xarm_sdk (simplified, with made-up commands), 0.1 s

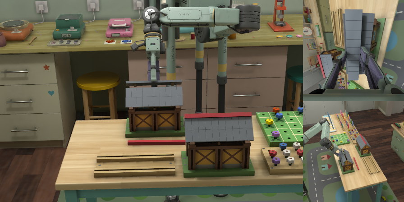R 521 -392 191, 57 -23 -79, -73 29 -61, 37. Base. Camera 2033 -976 831, -85 32 -41, 37 93 -3
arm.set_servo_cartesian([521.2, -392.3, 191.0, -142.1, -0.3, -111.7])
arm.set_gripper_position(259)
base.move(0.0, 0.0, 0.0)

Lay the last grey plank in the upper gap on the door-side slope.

arm.set_servo_cartesian([523.9, -393.0, 189.3, -142.2, -0.3, -111.6])
arm.set_gripper_position(167)
base.move(0.1, -0.1, 0.0)
